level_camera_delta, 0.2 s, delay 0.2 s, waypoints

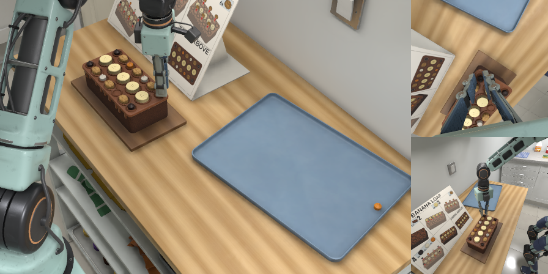R -100 955 1082, 0 100 0, -10 0 -100, 19. Base. Camera 1066, 0 72 69, 100 0 0

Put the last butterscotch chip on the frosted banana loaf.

R539470476500499500507 B500501500
